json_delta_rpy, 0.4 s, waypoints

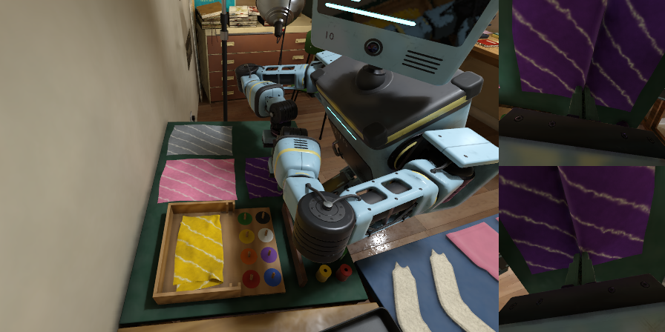R 313 -121 21, 0 -1 -100, 99 -14 0, 3. L 336 24 22, 0 0 -100, -99 15 0, 2. Base. Camera 605 502 643, -21 -68 -70, -97 24 6

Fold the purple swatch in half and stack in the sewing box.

{"right": {"position": {"x": -0.3, "y": 0.2, "z": 39.4}, "rotation": {"roll": 0.1, "pitch": 0.1, "yaw": 0.2}, "grip": 0.00}, "left": {"position": {"x": 0.1, "y": -0.2, "z": 38.4}, "rotation": {"roll": 0.0, "pitch": 0.0, "yaw": 0.1}, "grip": 0.04}, "base": {"forward": -0.1, "left": 0.0, "turn_left": 0.0}}
